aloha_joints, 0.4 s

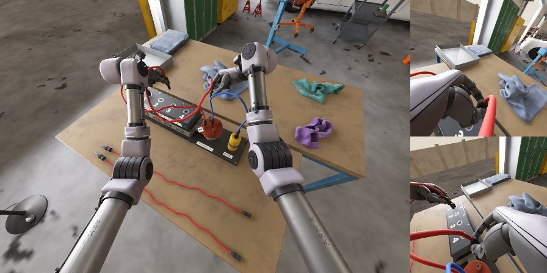R joints 71 -7 50 36 -93 17, 704 -36 283, -35 59 -73, 93 32 -19, 2, tips 15 34 124, 21 58 125, 5 45 63, -12 43 56, -28 40 51. L joints 61 -1 67 15 -80 55, 773 185 291, 25 -70 -67, -85 -49 19, 2, tips 14 -34 123, 21 -58 124, 5 -45 62, -12 -43 56, -28 -41 51. Torso joints 399. Base. Head 0 59. Camera 228 0 697, 51 0 -86, 0 -100 0
[1.057, -0.014, 1.171, 0.254, -1.403, 0.957, 0.02, 0.014, -0.034, 0.123, 0.021, -0.058, 0.124, 0.005, -0.045, 0.062, -0.012, -0.043, 0.056, -0.028, -0.041, 0.051, 1.236, -0.131, 0.865, 0.634, -1.628, 0.292, 0.02, 0.015, 0.034, 0.124, 0.021, 0.058, 0.125, 0.005, 0.045, 0.063, -0.012, 0.043, 0.056, -0.028, 0.040, 0.051, 0.399, 0.000, 0.000, 0.000, -0.001, 1.031]

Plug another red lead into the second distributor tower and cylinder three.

[0.923, -0.014, 1.139, 0.265, -1.241, 0.917, 0.00, 0.020, -0.053, 0.116, 0.020, -0.040, 0.116, 0.005, -0.045, 0.062, -0.012, -0.043, 0.056, -0.027, -0.040, 0.051, 1.103, -0.105, 0.843, 0.734, -1.577, 0.223, 0.00, 0.020, 0.055, 0.116, 0.020, 0.038, 0.116, 0.005, 0.045, 0.063, -0.012, 0.043, 0.056, -0.028, 0.041, 0.051, 0.400, 0.000, 0.000, 0.000, -0.001, 1.031]
